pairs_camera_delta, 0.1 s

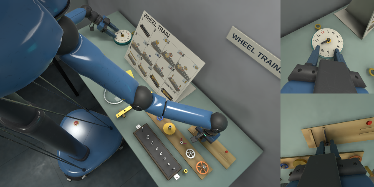R 308 218 929, 1 47 88, 66 66 -36, 21. L -169 -411 1256, 74 44 51, -20 87 -46, 50. Base. Camera 955, -1 -47 -88

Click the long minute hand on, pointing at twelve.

R: position x=+0 y=-1 z=+1 rotation rx=-0.1 ry=+0.1 rz=+0.0 grip=-21 | L: position x=+0 y=+1 z=+2 rotation rx=+0.1 ry=-0.2 rz=+0.1 | base forward=+0 left=+0 turn_left=+0.0
